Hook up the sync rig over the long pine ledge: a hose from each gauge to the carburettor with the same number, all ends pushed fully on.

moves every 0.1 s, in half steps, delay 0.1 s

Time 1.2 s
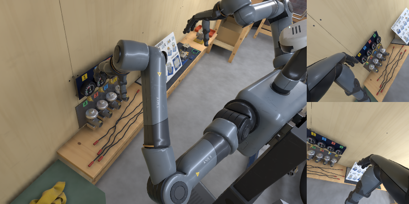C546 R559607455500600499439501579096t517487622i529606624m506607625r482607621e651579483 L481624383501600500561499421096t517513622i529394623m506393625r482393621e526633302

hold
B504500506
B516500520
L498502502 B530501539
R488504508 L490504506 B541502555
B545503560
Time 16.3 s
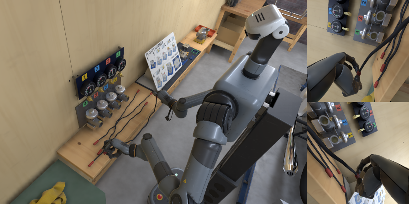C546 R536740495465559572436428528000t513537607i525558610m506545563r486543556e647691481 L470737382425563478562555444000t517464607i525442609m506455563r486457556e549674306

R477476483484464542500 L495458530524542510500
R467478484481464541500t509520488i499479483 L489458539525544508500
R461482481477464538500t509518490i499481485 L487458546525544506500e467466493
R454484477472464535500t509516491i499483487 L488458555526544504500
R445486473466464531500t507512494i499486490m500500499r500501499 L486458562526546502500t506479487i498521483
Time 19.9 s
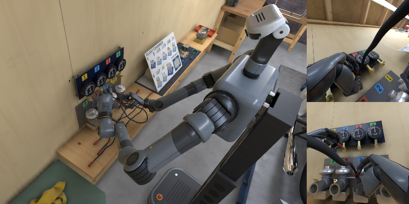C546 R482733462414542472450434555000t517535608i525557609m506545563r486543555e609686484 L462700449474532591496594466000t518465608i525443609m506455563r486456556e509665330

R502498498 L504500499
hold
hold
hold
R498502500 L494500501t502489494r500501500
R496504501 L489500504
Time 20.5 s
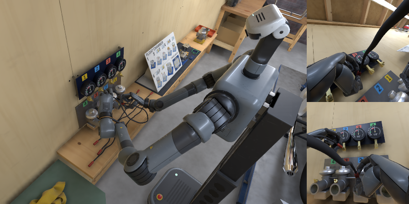C546 R482733462414542472450434555000t517535608i525557609m506545563r486543555e610686484 L462700449474532591497594466000t518465608i525443609m506455563r486456556e509665330

R493506505 L488500508
R492506506 L488500508
R495504503 L493498505
Lt503488494i499512492
Lt503485492i499514490
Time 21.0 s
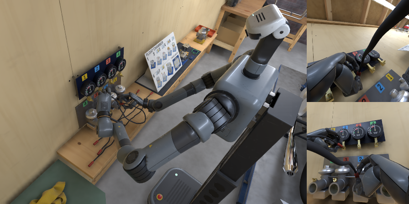C546 R481734463414542472450434555000t517535608i525557609m506545563r486543555e608686484 L460700450474532591496594466000t517465607i525443609m506455563r486457556e509665332

Lt504483491i499516489
Lt504481489i499518487
Lt505479488i499520485
Lt505476486i498522483
hold
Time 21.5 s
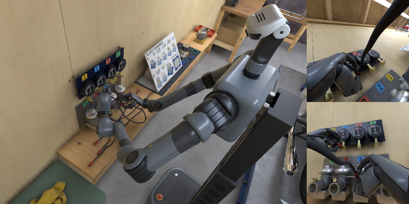C546 R481734463414542472450434555000t517535608i525557609m506545563r486543555e608686484 L460700450474532591497594466000t517465607i525443609m506455563r486457556e509665332

R495504503 L495498505500496500500
R491508504 L490500508502494502500t505477485
R488510508t503513493i499487491m500500501r500500501 L485500511
R486514509t503516492i499485490 L481498512
R483516511t504518490i499483488 L478498514
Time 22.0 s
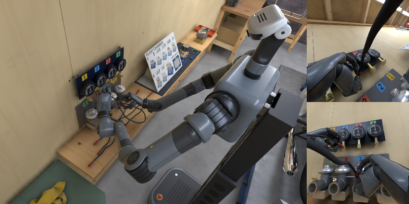C546 R480734463414542472450433555000t517535607i525557609m506545563r486543556e606686482 L460700450471531591496594467000t517465607i525443609m506455563r486457556e509667333

R483516513t504521489i498481487 L478498517
R483516513t505523487i499480485 L478500516
Rt505524486i498479484 L478500516
hold
hold
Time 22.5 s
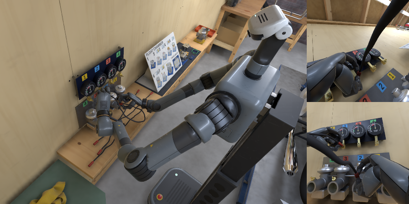C546 R479735464414542472450433555000t517535607i525557608m506545563r486543556e604686482 L458700451471531591496594467000t517466607i525443609m506455563r486457556e509667335

hold
hold
R492508506 L490498508
R497504505 L495498505
R499502504 L499498504
R502500502t504518490i499483489 L502498502t503481490i499517489
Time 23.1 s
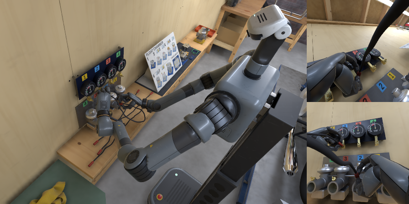C546 R479735464414542472450434555000t517535607i525557609m506545563r486543556e605686482 L458700451471531591497594467000t517466607i525443609m506455563r486457556e509667334

R500500500t501507497i499494497 Lt501493497i499506497
Rt500499500i500501500 L500498502t500501500i500499500
R500500502t500498500 L501498504t500502500
Rt500497500i500502500 L500498502t500503500i500497500
Rt500497500i500503500 Li500497500
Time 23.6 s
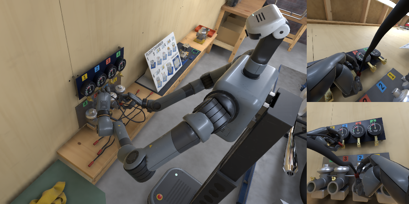C546 R479735464414542472450434555002t517533608i525558609m506545563r486543556e606686482 L459700451471531591496594467002t516467607i525442609m506455563r486457556e509667333

R500500500t500497500i500503500 Lt501503500i501496500
Ri500503500m500500502r500499502 Lt500503500
Rm500499505r500498505 Lt500503500
Rt501500500m500498507r500497506 Lt501500500i500499500m500501504r500501503
R504498501m500499507r500498507 L503500497t500499500i500499500m500502507r500502506
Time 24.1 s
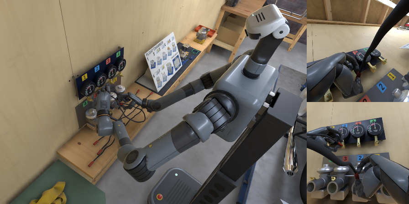C546 R479735464414542472450434555006t517530607i525562609m506544567r487542560e606686482 L459700452471531591496594467008t517471607i525438609m506455563r486457556e509667333

R517494506m500500506r500499505 L506498481m500501508r500503507
R534488512r500500504 L509494461500498500500t500499500m500500507r500501506
R549484517510504502500e548498531 L511496443495488503500m500500505r500500505e519480445
R557486521521510505500m500500501 L513500431490478508500m500500503e530478433
R564490525535514508500 L512510419483470511500m500500502
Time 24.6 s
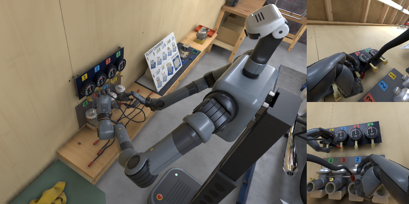C546 R487733467413543477451430553006t517530607i525562609m506544574r487540566e616686488 L460700442465533588497593464007t517470607i525437609m506457573r487460566e513663322

R568492528546516506500 L508520410479464512500
R569498532549520501500 L506530403477460513500
R564502535548522496500 L501536404477460513500
R560508534545526490500e551500503 L496544407477460511500e559498456
R556512533542528485500e545500500 L492550408477458509500e555502465
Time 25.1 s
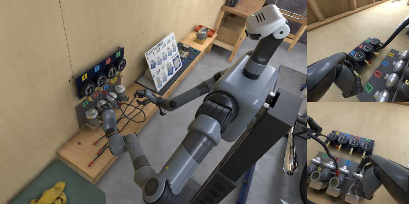C546 R505732477412546512458413527006t517530607i525562609m506543574r487540567e632687490 L461707416435543562503584445007t517470607i525437609m506456575r487460566e530660304

R550514534537530480500e541502493 L487552411476456505500e555510475
R546514533534534475500e536506488 L486556415477454501500e553516483
R540514530529536472500e526508483 L487556421478454497500e545522492
R535514528524538468500 L486554427479452495500e535524500
R527514527520538466500 L484552437477452493500
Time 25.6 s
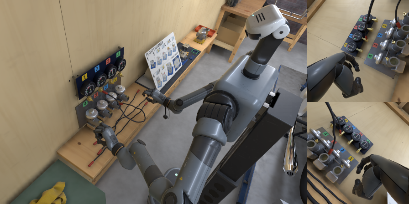C546 R519736487433553552445418514006t517530607i525562609m506543574r487540567e641688487 L457722391417551521527571435007t517470607i525437609m506456575r487460566e543664301

R519514525516538465500 L482552443478452489500
R512512521513538462500 L484548453478454487500
R508512518509538461500 L484542462477456485500
R503512513505538460500 L486538472478456481500
R498512510501538459500 L488536481480456479500
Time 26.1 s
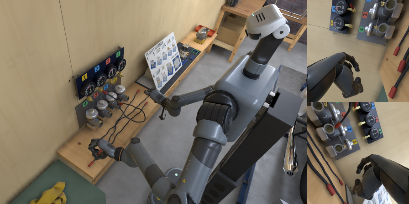C546 R524739493471561574428436525006t517530607i525562609m506543574r487540567e637692480 L454734377422559479558555440007t517470607i525437609m506456575r487460566e544671305

R492510506497536460500e431512468 L490532492480458479500
R487510503493536459500 L490526500481460477500
R482510500489536459500 L492522508483460476500
R480512496488532464500 L495518513484464478500
R487506495491520477500 L499510512491478486500
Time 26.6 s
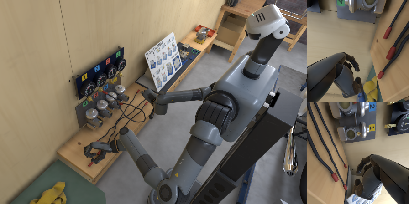C546 R523743494526565571422470556006t517530607i525562609m506543575r487540567e613694468 L452743374454565439589528463007t517470607i525437609m506456575r487460566e538684323

hold
hold
hold
hold
hold
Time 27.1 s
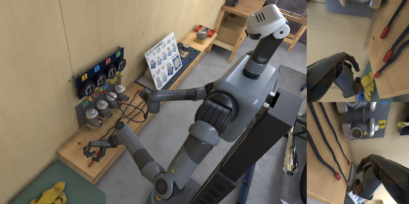C546 R523744494535565568424477561006t517530607i525562609m506543575r487540567e611694467 L452744374461565435592523468007t517470607i525437609m506456575r487460566e537685325

R498502502 L496502501
R498502502 L496500501
hold
hold
hold
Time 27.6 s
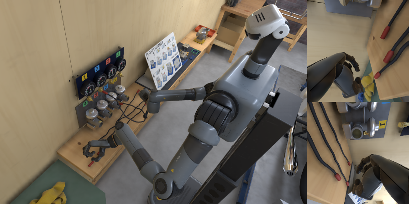C546 R522744494534565568424477561006t517530607i525562609m506543575r487540567e611694467 L452744375461565435592523468007t517470607i525437609m506456575r487460566e537685325

hold
R502530500500496500500 L500530498500502500500
R502558500500494500500 L501560496
R502564500500494500500 L502564498500502500500
R500556500 L500554502
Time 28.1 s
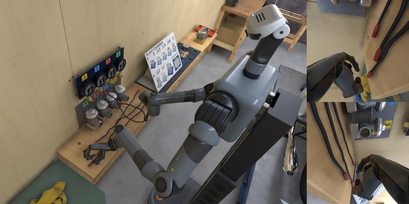C546 R523752494533565569422477559006t517530607i525562609m506543575r487540567e610694466 L452752374460565435592523467007t517470607i525437609m506456575r487460566e538686327

R498542498 L500542502
R498528500 L500528500
R500514500 L502514498
hold
R502508500t501499501 L500506500t501501501
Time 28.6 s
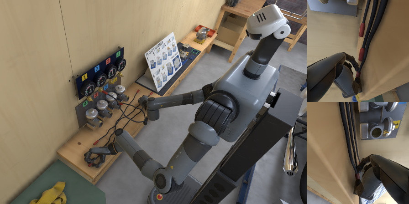C546 R522759494532565569422476558005t517531607i525563609m506543575r487540567e607694463 L452759374460565436591524467006t517469607i525437609m506456575r487460566e538688331

Rt501501501i500497500 Lt501499501i500503500
Rt501504501i500495500 Lt501497501i500505500
hold
Rt501504500i500494500 Lt501497500i500506499
Rt500503500 Lt500497500i499506500
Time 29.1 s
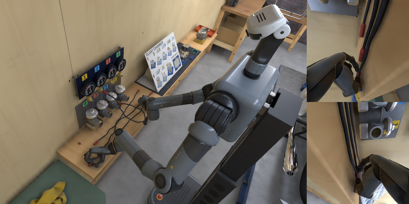C546 R522759494531565569422476558001t517535608i525561609m506543575r487540567e607694464 L451759375459565436591524467002t517466608i525440609m506456575r487460566e538688331

Ri499494500
Rt501503498i500494497 Lt500501499i500501499
Rt503513493i499485491m500500497r500500497 Lt502493495i499509494m500500498r500500499
Rt504521486i498477483 Lt504483490i499517488m500500497r500500497
Rt504523485i498476483m500500497r500500497 Lt504478487i498522485m500500497
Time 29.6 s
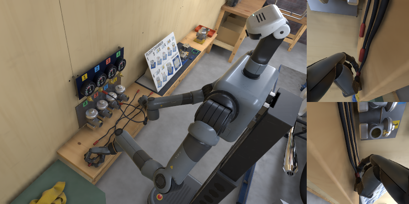C546 R522759494531565569422476558000t517537607i525559609m506544572r487540564e607694464 L451759375459565436591524467000t517465606i525442608m506456573r487459565e538688331

Rm500500497r500500497 Lm500500497r500500497
Rm500500497r500500497 Lt504478487m500500497r500500497
Rm500500497r500500497 Li498523483m500500497
Ri498475482m500500497r500500497 Lm500500497r500500497
Lt507479488m500500497
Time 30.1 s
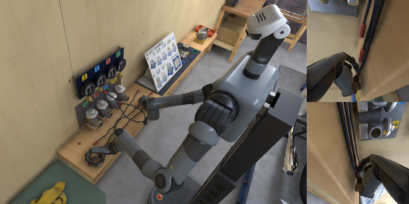C546 R522759494531565569422476558000t514538606i525560610m506544568r487540560e607694464 L452759375459565436591524467000t514463606i525442609m506456569r487459561e538688331

Rm500500497r500501497 Lm500500497r500499497
hold
Lm500500497r500499498
Rm500501498r500501499
hold
R506494499 L503492497t508479487m500499499r500499499
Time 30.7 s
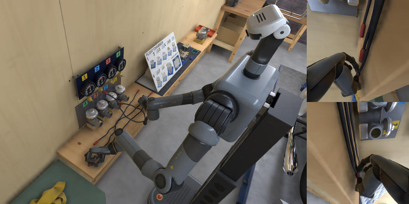C546 R522759494531565569422476558000t514538606i525559610m506544564r487542557e607694464 L452759375459565436591524467000t514463606i525442609m506456564r487458557e538688331

R506474499e517502516 L503472497
R513456497503490507500i498475481r500501500 L512454494508510512500t508481489i499521483r500499499
R527450490506476518500t506518489i498478484m500501499r500501499 L529452488519524525500t507485492i499518487m500499499r500499498
R536454486507468524500t507519489 L538456488528534531500t506489495i499515490
R532454487508466526500t507521487i498476482 L536458494532536532500t506487494i499516489
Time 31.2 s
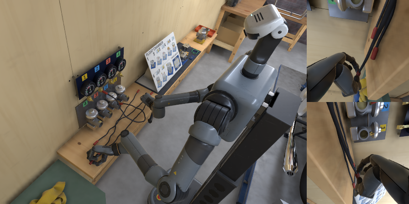C546 R525750493518566573418469548000t514538607i525559611m506545563r486543556e618695469 L455751374446565447584537460000t516464607i525442610m506455563r486457555e542685322

R521456490506464528500t507523485i498475480 L530462503535536526500t505484492i499518487r500500501
R508460492504464530500m500499501r500500501 L522468511538538523500t505481489i499520485m500500501
R499460494501462531500t508523485 L517472516539538519500t505478487i499521483e511464461
R497458493501462533500i498476481 L518472519540538515500t505477486i498522482e502470472
R492458492499462533500 L517472524542538512500e496476481
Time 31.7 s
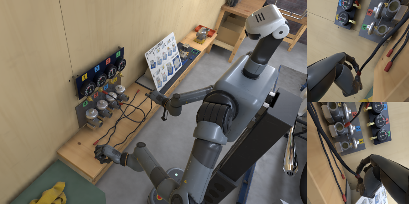C546 R527737490470561573420442516000t511539606i525557610m506545563r486543557e641690483 L461740378420560498555570455000t517465608i525442609m506455563r486457556e549673305

R485460493497462532500 L513476532543536508500e488484491
R475460492493460529500 L510480539545536502500
R467460493491460529500 L506482544544536498500
R459458493488460526500 L505484552544536494500t505480488i498520484
R453458489486458524500t512523484e481474537 L505486559544534487500t505484491i499517488m500500499
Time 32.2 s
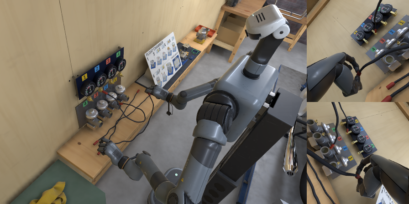C546 R519727487434553554436424496000t511538607i525556610m506545564r486543557e646684491 L464734389425552542542586469000t517464608i525442609m506454563r486457556e545670304

R444458483486458524500t511521486i498479483e466478533 L507488569541534483500t504488494i499514491
R435458479485458521500t512523484i498477481 L509492580540534478500t503490495i499512492
R422456472484458517500t511521486i498479483m500501499r500500499 L510494590537534473500
R414454464485458513500t511519489i498481486 L514494602532534468500m500500501
R405454456485458511500t511517490i499482487 L518496613526534465500
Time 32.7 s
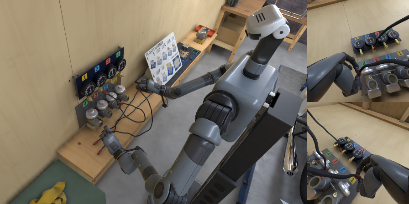C546 R498713478410542512456411486000t511538607i525556610m506545563r486543556e631678500 L468731415458539582554583488000t517465608i525443609m506455562r486457556e533675315

R402454451486460509500t511519488i498481486e391472512 L521498617521532464500t504487493i499514490e456516558
R403452458486458509500t511517489i499482487e382456512 L517500615513532462500t504484491i499516488
R410454471486458507500t511519488i499481486e382448504 L508502600506532462500t504482489i498518486
R438466482489470504500t511521487i499480485e416460498 L503500566502524472500t505479488i499520484
R475482492t510517490i499483488 L502498527t505477486i498522482
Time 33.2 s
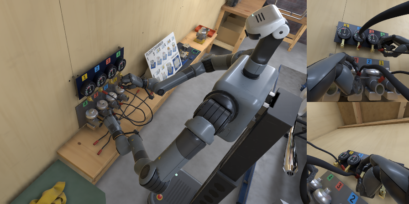C546 R475702468409535477468407483000t512538607i525557610m506546563r486543556e606670502 L472731442493536593573565480000t517465607i525443609m506454563r486457556e523678328

Rt509513493i499487491
Rt509512494i499488492 L507496495500500500500t505481490i499519486m500500499
Rt509512493 L503498497t505486492i499515489m500500498r500500499
L498502500t504490495i499512492
Lm500501500
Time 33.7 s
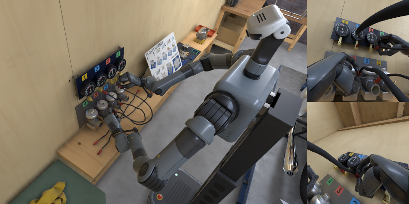C546 R474701467410535474469407483000t515537608i525557611m506546563r486543556e602668502 L473731443496537593575563478000t517465607i525443609m506454562r486457555e521678330

Lm500500501
hold
R504498499 L504498499
hold
hold
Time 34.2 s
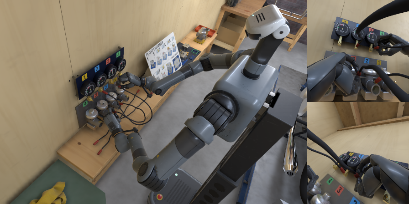C546 R474701467410535474469407484000t515537608i525557611m506546563r486543556e602668502 L473731443496537593574563478000t517465607i525443609m506455563r486457555e521678330

Lr500500501
L500500500
hold
L500500500498498502500
R492498498 L496504501491490502500
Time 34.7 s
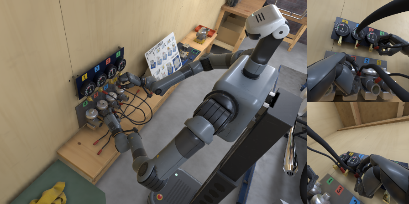C546 R474701467410535474469407484000t515537608i525557611m506546563r486543556e602668502 L473731443496537593574563478000t517465607i525443609m506455563r486457556e521678330

R488498499 L492508500489486504500
R492498498
hold
hold
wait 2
R498502502 L498502502500498500500
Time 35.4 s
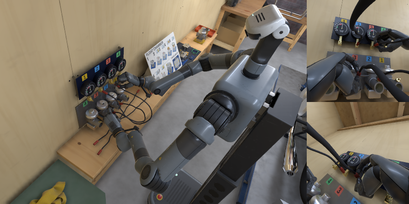C546 R473701467410535474469407484000t515537608i525557611m506546563r486543556e601668501 L472732443489542590575563480000t517465607i525443609m506455563r486457556e524679329

R493502505 L495504503
R490500506 L493506505
R490500506 L492506506
R493500505 L495504505
Rt505515491i499487492m500499501r500500501 Lt503488495i499512492
